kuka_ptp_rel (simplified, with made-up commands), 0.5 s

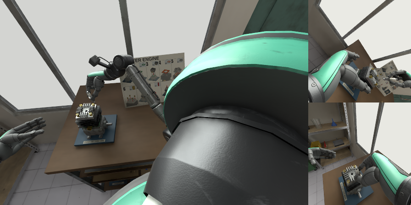R joints 12 13 13 110 44 -83 16, 500 -225 255, 6 59 -80, 100 -8 2, 5, tips 15 31 124, 16 58 125, 6 45 63, -11 43 56, -22 42 51. L joints 33 12 -25 64 89 -53 28, 564 -22 215, -23 -97 -12, -92 17 35, 96, tips 15 12 123, 21 -106 124, 4 -106 125, -13 -107 122, -28 -104 102. Torso joints 445. Base. Head -54 48. Camera 47 -64 643, 39 -55 -74, -81 -58 0

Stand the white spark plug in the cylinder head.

R: PTP_REL {A1 0.83, A2 0.72, A3 -5.01, A4 -6.24, A5 3.04, A6 8.03, A7 2.33}
R: GRIP(0.0)
R: SET_thumb({thumb_x 2.1, thumb_y 7.3, thumb_z -3.3})
R: SET_index({index_x 1.3, index_y -6.5, index_z -2.9})
L: PTP_REL {A1 -0.02, A2 0.03, A3 0.02, A4 0.05, A5 0.02, A6 -0.02, A7 0.01}
